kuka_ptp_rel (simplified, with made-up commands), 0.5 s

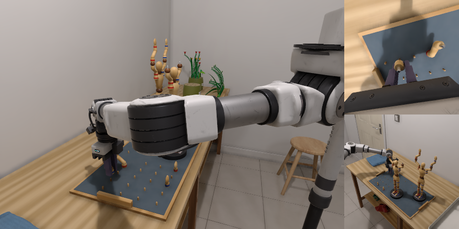R joints -45 89 102 90 91 77 -44, 791 4 55, -1 -1 -100, -1 -100 1, 18. Torso joints 672. Base. Camera 395 523 486, 30 -89 -34, -94 -33 1

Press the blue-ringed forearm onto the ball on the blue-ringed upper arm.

PTP_REL {A1 4.75, A2 6.72, A3 -8.42, A4 5.40, A5 -6.30, A6 7.66, A7 6.88}
GRIP(0.1)
SET_torso({t1 1.3})
